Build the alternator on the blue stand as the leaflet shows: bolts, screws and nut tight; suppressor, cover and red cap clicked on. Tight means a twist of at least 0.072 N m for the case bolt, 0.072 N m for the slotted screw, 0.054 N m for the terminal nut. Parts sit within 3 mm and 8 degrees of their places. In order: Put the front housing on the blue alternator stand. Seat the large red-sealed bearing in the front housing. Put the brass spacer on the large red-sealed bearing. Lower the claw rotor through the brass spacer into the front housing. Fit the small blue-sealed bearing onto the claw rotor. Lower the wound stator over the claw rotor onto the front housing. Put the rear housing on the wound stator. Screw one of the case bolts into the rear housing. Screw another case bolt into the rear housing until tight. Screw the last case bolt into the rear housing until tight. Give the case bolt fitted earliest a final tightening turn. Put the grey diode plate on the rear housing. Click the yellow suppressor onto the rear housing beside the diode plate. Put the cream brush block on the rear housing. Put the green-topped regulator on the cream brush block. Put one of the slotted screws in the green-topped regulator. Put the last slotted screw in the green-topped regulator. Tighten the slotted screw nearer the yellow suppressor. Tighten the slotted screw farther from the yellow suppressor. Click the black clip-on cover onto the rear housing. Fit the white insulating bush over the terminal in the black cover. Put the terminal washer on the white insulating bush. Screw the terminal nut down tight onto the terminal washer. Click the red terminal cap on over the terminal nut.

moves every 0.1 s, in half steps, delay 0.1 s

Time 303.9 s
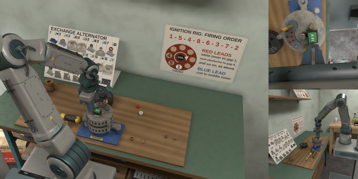C542 R462728469499600500465500406008e413618417

R500500502500520498510
R500500498500460500507
R497500495500414500500e546464478
R498500492500390500500
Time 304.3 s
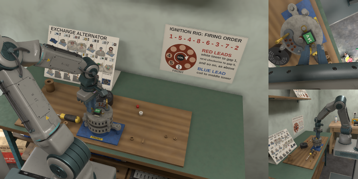C542 R462728470499600500447500415015e410620418

R500500492500392500500
R499500496500430500500
R500500500500480500485
R499500504500540500500
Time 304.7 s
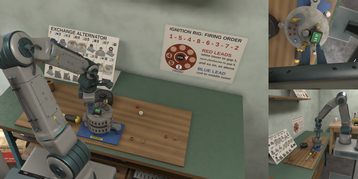C542 R462728468499600500513500401015e422613414

R499500506500588500500e441534521
R502500508500612500500
R502500508500608500500
R501500506502570500500
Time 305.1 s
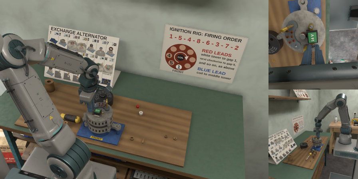C542 R462728469499600500465500406008e413618417

R500500502502520500510
R498500500500460500507
R499500496500414500500e546466478
R498500492500390500500
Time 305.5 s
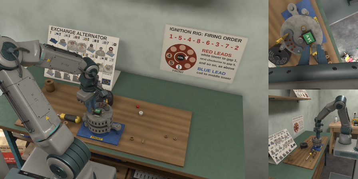C542 R462728470499600500448500415015e410620418

R498500490500392500500
R499500496500430500500
R502500500500472500500
hold
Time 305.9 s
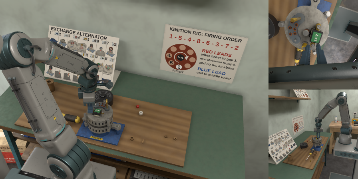C542 R462728468499600500513500401015e422613414

hold
R500500502500546500485
R501500506500592500500
R502500508500614500500e425546531
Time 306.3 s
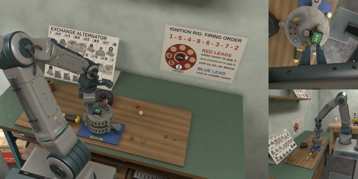C542 R462728468499600500505500400008e420614414

R502500508502608500500
R501500506502570500500
R501500504500528500500
hold
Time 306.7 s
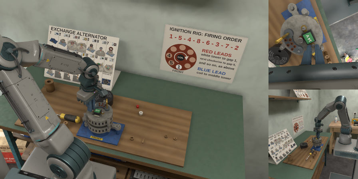C542 R462728470500600500440500420008e407622419

hold
hold
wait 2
R500500498502454500510
R499500494500408500507
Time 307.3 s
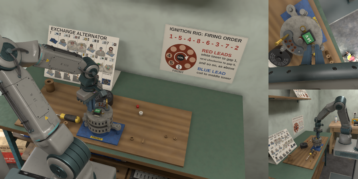C542 R462728470499600500438499422008e407623419

R500500492500386500500
R501500494500392500500
R497500497500430500500e541476484
R500500498500472500500
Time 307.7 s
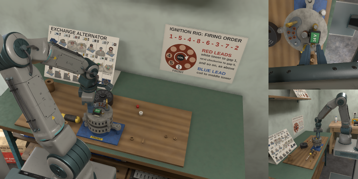C542 R462728469499600500503500400015e420614414

hold
hold
R500500502500546500485
R499500506500592500500
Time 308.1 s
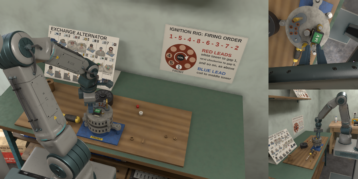C542 R462728468499600500515500401015e422613414

R500500508500614500500e425548529
R502500508500608500500e431550529
R503500505500570500500e458534521
R500500498500476500500
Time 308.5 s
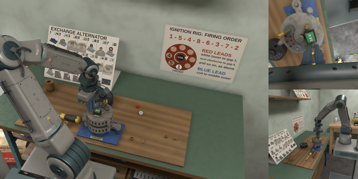C542 R462728470499600500448500414008e409621418

hold
hold
hold
hold
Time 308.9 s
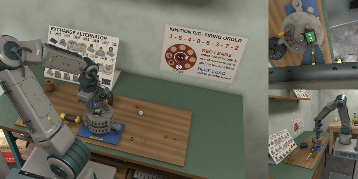C542 R462728469499600500458500409008e411619417

R502500500500500500510
R502500500500500500507
hold
hold
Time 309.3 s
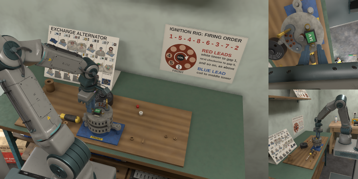C542 R462728469499600500458500409016e411619417

R500496500
R500488500
R503480497500498500500
R517472494500494500500
